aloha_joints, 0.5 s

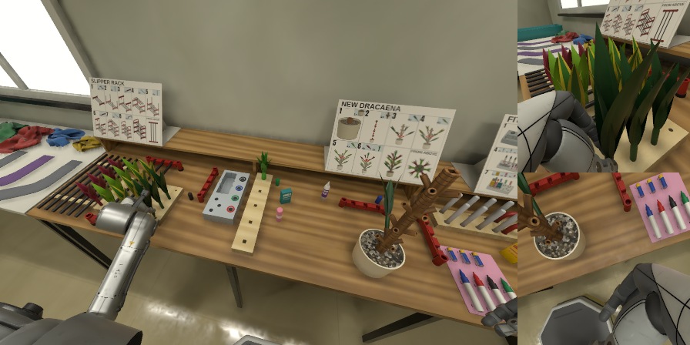R joints 33 122 -75 123 -48 45 -139, 297 -392 269, -35 75 -55, 47 -37 -80, 14, tips 15 29 134, 16 72 136, 7 47 80, -11 44 71. L joints -10 23 10 117 -3 -73 82, 484 534 88, 47 -15 -87, -29 -96 0, 0, tips 17 -39 134, 18 -61 135, 7 -48 72, -11 -44 64. Torso joints 751. Base. Camera 133 17 715, 71 16 -69, 22 -98 0
[-0.174, 0.395, 0.169, 2.044, -0.052, -1.267, 1.433, 0.00, 0.017, -0.039, 0.134, 0.018, -0.061, 0.135, 0.007, -0.048, 0.072, -0.011, -0.044, 0.064, 0.583, 2.131, -1.301, 2.150, -0.846, 0.792, -2.427, 0.13, 0.015, 0.029, 0.134, 0.016, 0.072, 0.136, 0.007, 0.047, 0.080, -0.011, 0.044, 0.071, 0.751, 0.000, 0.000, 0.000]

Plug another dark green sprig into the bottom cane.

[-0.291, 0.520, 0.290, 2.209, 0.361, -1.254, 1.339, 0.00, 0.018, -0.049, 0.131, 0.019, -0.051, 0.132, 0.007, -0.049, 0.068, -0.011, -0.046, 0.060, 0.584, 2.133, -1.300, 2.151, -0.845, 0.793, -2.427, 0.14, 0.016, 0.029, 0.134, 0.017, 0.073, 0.135, 0.007, 0.047, 0.080, -0.011, 0.044, 0.071, 0.750, 0.000, 0.000, 0.000]
